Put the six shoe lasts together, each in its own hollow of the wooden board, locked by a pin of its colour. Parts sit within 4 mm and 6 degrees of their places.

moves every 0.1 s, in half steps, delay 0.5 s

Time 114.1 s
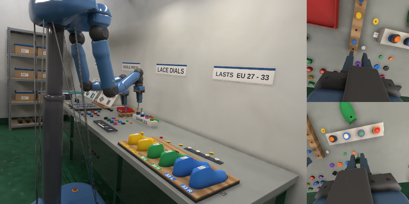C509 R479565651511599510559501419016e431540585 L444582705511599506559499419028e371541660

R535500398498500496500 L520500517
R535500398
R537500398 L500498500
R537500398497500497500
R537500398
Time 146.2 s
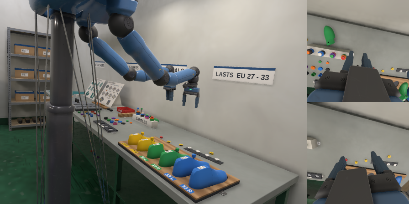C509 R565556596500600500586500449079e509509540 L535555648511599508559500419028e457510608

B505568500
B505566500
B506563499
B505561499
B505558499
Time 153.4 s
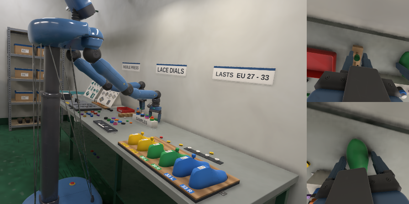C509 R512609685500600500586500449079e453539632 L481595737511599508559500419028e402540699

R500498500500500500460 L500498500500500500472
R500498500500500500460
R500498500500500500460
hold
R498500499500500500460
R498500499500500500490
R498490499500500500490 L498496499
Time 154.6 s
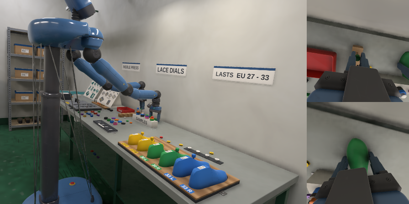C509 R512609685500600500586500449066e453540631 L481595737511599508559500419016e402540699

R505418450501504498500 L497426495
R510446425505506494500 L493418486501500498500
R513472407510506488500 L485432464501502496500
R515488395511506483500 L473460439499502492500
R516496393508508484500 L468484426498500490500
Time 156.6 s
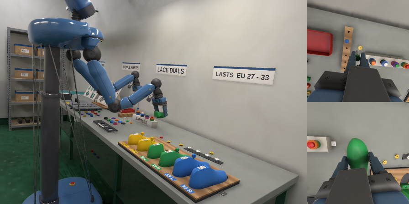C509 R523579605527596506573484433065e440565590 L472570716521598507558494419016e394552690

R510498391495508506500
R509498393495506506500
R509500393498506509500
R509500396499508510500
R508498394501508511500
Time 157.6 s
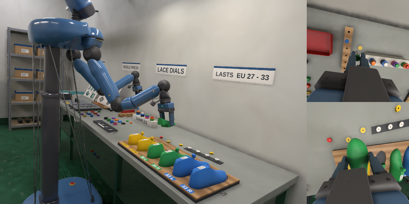C509 R529579545518598495564485425065e450558568 L472570716521598507558494419016e394552690

R507550433499504502500
R503566469498502499500
R499564494
R500546503
R500524503
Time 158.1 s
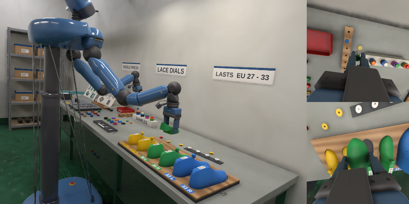C509 R531581516501600501561500420065e462543551 L472570716521598507558494419016e394552690

hold
hold
hold
hold
hold
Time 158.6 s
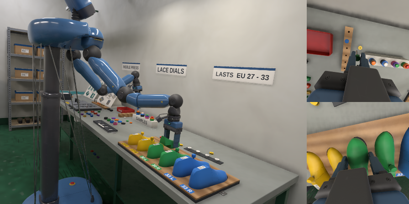C509 R532596507500600501559501419065e463539547 L472570716521598507558494419016e394552690

R498518496
R495536491
R494534492502502501500
R498520496
R500512500
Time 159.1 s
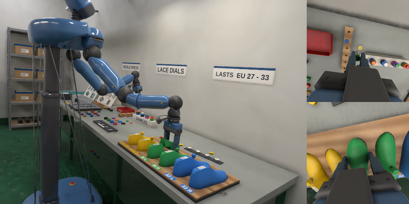C509 R532597507500600501559500419065e462539547 L472570716521598507558494419016e394552690

R499508502
R500506500
R500506500
hold
hold
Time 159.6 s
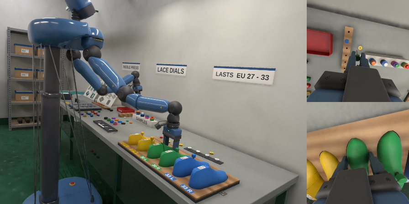C509 R531605506499600501558502419065e463538546 L472570716521598507558494419016e394552690

R500504500498500499510
hold
hold
hold
hold
hold
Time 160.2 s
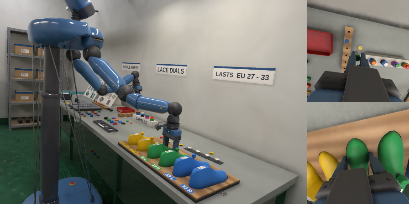C509 R531605506499600501558502419065e463537545 L472570716521598507558494419016e394552690

R500492500 L495500503503500497500
R500474500 L484500510504500495500
R500444500 L465498523506498492500
R499416502 L443498541509498492500
R493408518 L426498551511500491500
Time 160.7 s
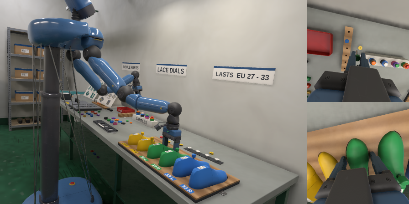C509 R531606506499600500558501419075e463538546 L472570716521598507558494419016e394552690

R487418544 L422500552512498492500
R484442570499500494500 L424500551511498493500
R482470587496500483500 L425500552511498496500
R479490597492500478460 L425500552510498498500
R478498601492498478460 L422500552508498499500
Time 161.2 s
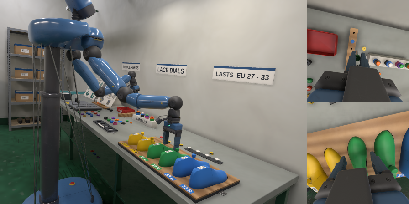C509 R531595506500600500558501419075e462539546 L465570721526596512558495419016e387557690

R477500603495498481460 L426498548508500499500
R475502604498500483500 L434498541506500499500
R477502606502500486500 L449500533504498501500
R477502606505498488469 L468500523
R475504604506498490500 L484500510
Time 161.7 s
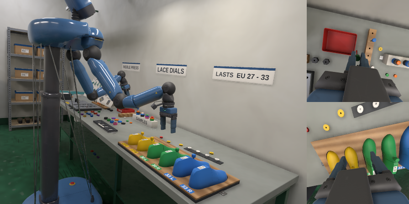C509 R527581525511599497558491419075e454553558 L444570736531592522559499419016e371565691

R475504604506498492500
R474502606508498494500
R474502606508500496500 L500498500
R474502606510498498500
R474502606510498498500
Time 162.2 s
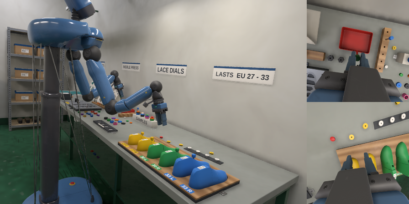C509 R520581553526596495557481420035e438565573 L428570746532591527559503420016e363568691

R474502606510498501500
R472502605509498502500
R472502605509498502500
R472500605510498503500
R472502605509498505500
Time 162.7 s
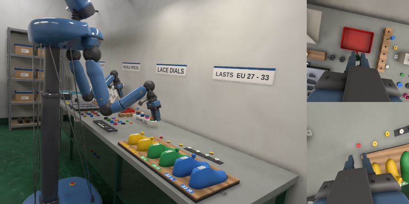C509 R513582582532595502556483419028e428570582 L428570747531591527559503420016e363568692

R472502605507498504500
R472502605507500504500
R472502605508500506500
R471502603505498507500
R471500603504498508500
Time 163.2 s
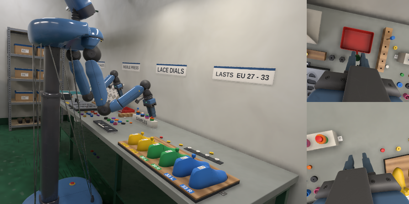C509 R506582612530595510558490419028e423571589 L428570746531591527559503420016e363568692

R471500603504500508500
R471502603501500508500
R471502603498498509500
R471500603498498509500
R471500601495500509500
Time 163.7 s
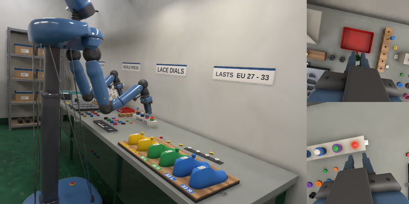C509 R498583641526595515559497419028e424570597 L428570746531591527559503420016e363568692

R469502599494500510500
R469502599492500509500
R471500601491500508500
R472498602493500505500
R472500602
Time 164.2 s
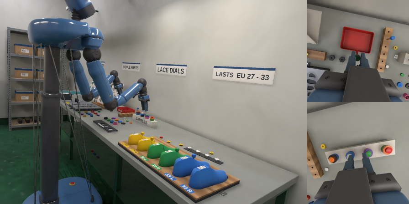C509 R490584666519597515559501419028e429565611 L428570746531591527559503420016e363568692

R472500602
R474498603
R476498597504498498500
R478500586
R483500567
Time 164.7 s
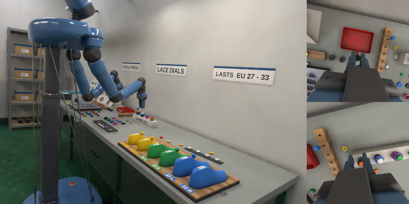C509 R482584694511599507559499419028e433553631 L428570746531591527559503420016e363568692

R490498544501500498500
R496498523
R499498507
hold
hold
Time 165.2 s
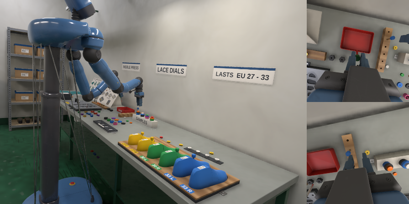C509 R474584724511599507559499419028e433537649 L428570747531591527559503420016e363568692

hold
hold
R500524503
R502544504502502501500
R500538503
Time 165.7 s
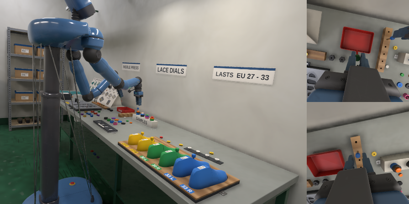C509 R473584730512599507559499419028e433531653 L428570747531591527559503420016e363568692

R500524500
R500514500
R500508500
hold
hold
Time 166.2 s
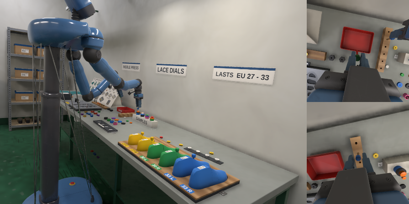C509 R473590731511599508559500419028e433530654 L428570747531591527559503420016e363568692

hold
R498500499501500498472
hold
hold
hold
hold
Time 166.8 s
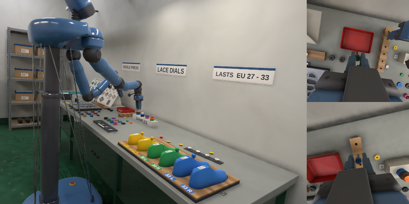C509 R473593731511599508559500419028e433530654 L428570747531591527559503420016e363568692

hold
hold
hold
R500496500 L500496500
R500486500e502482501 L500486500e497486497
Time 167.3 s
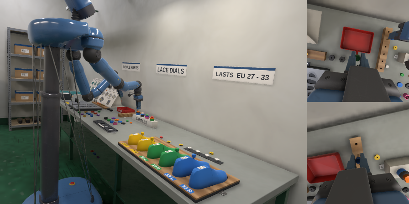C509 R473593731512599509559500419016e433531653 L428570747531591527559503420016e363568692

R500470500e502466501 L500472500e497470497
R500456500e502456501 L498458499e498460499
R498448499e500458500 L498448499e502458501
R498446499e500458500 L498446499e503456503
R498452499e500458500 L500452500e502458501
R501458498e502456501 L500458500e498458499
R501460498e502456501 L500458500e498458499
R500456500e502456501 L500456500e500458500
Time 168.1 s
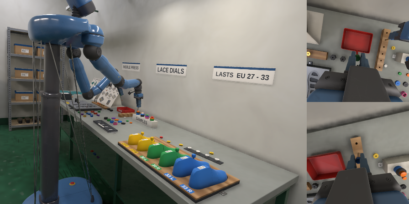C509 R473587731512599509559500419016e433525653 L428564747531591527559503420016e363562692

R498456499e500458500 L500456500e500460500
R498456499e500458500 L498458499e498460499
R498462499e502456501 L498462499e497460497
R500470500e502454501 L500470500e492462494
R500484500e502472501 L500484500e494478495
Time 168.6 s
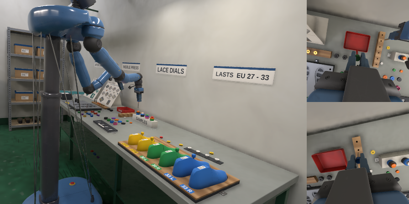C509 R473574731512599509559500419016e433513653 L428551747531591527559503420016e363550692

R500494500
hold
hold
hold
R500498497 L501498496501500498500
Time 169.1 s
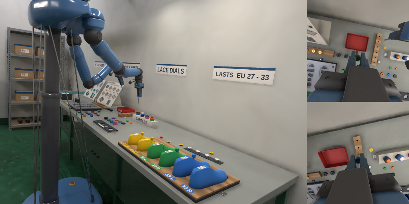C509 R473564731512599508559500419016e433501653 L428540747531591527559503420016e363538692

R500498482 L501498480
R501498459 L501500459
R502500429 L504508430498500499500
R503500406 L507514407
R502502392 L506522396497502500500
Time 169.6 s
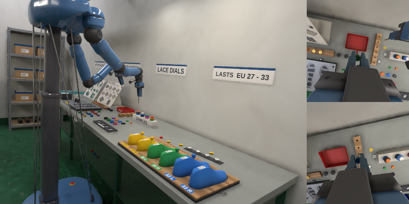C509 R473563731512599509559500419016e433501653 L428540747531591527559503420016e362538691

R503504388 L505530395494502501500
R501504389 L503538396492500504500
R502504392 L504542399489500507500
R503506390 L502546400489502509500
R504508389 L504546399491502511500
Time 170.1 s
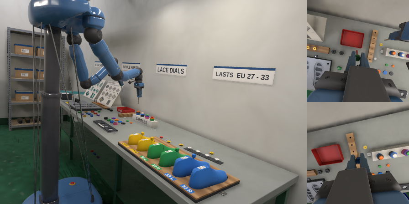C509 R473563717512599509559500419016e430516641 L429542733532591527560502420016e359540684

R504508389498500499500 L504546399491500511500
R504508389 L504546399491500511500
R504508389 L504544399491500511500
R503506390 L505540397492500509500
R502506392 L503536396492502506500
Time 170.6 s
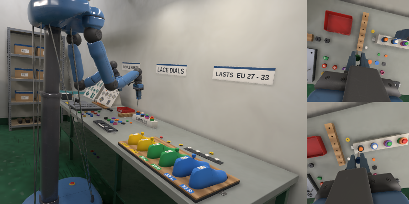C509 R474564687512599509559501419016e425533619 L430552704528594520559500419016e350543674

R503508390 L505530395492502506500
R503508390498500499500 L505520403492500506500
R503506390 L505512416493500505500
R503504390 L504506439495500503500
R503504390 L502502463
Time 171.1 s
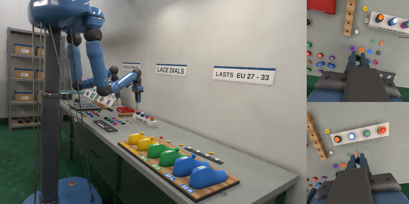C509 R475566656512599509559500419016e416541599 L431565676518597514559501419016e349543670

R503504390 L500500484
R503504393
R504504402497500497500
R505502413
R503502437
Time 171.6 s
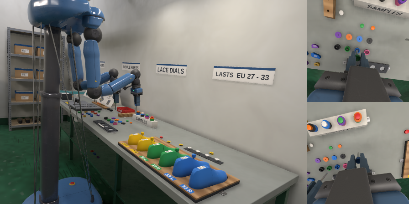C509 R476568626513599509559500419016e405544585 L432570652514599509559499419016e353543666

R504500461
R503500481
hold
hold
hold
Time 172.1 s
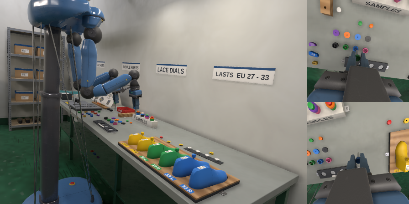C509 R476569601514599509559499419016e396544582 L432571650513599508559499419016e353542666

hold
B500499500
B500496500
B499493500
B499489500
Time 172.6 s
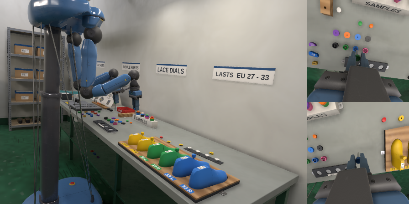C509 R477569593514599508559498419016e396544582 L432571650513599508559499419016e353542666

B499485500
B499481500
B498478500
B498475501
B498471501
B498468501
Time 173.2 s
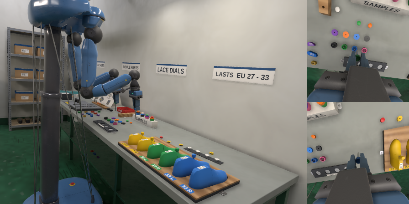C509 R478569591514599508559498419016e397544580 L433570648514599508559499419016e354542663

B498465500
B498462500
B497459501
B497457501
B497455501
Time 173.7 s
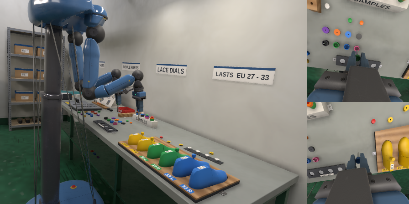C509 R485569581514599508559498419016e404544569 L440570637514599508559499419016e361542652

B497452500
B496451501
B496449501
B496448501
B496446501
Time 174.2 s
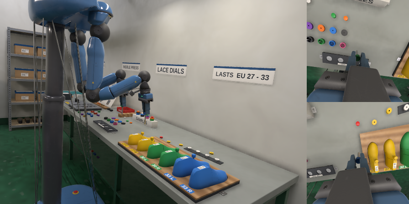C509 R497569563514599508559498419016e416544551 L452571619513599508559499419016e373542634

B496446501
B497445501
B497445501
B496444501
B496445501
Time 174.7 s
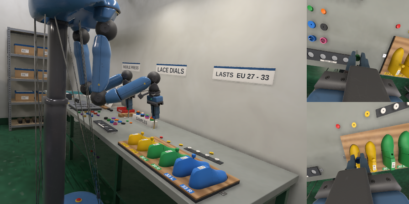C509 R511569539514599508559498420016e431544528 L466570596513599508559499420016e387542611

B496445501
B496446500
B496447500
B497449501
B497450501
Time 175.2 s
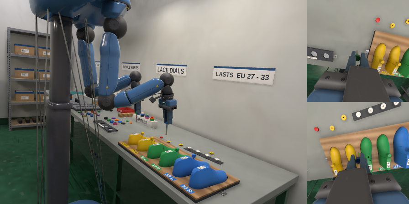C509 R528569514514599508560498420016e447544502 L483571570513599508560499420016e403542585

B497451501
B497453501
B497456501
B497459500
B497461500
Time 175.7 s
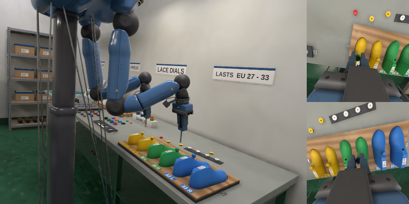C509 R544569489514599508560498420016e463544477 L498570545513599509560499420016e419542560

B497464501
B497466501
B498470501
B499473500
B499477500
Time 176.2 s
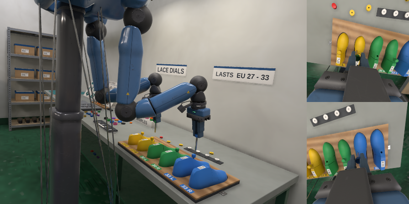C509 R558569468514599509560499420016e477544456 L512571524513599509560499420016e433542539

B498480500
B498484501
B499487500
B500491500
B500495500
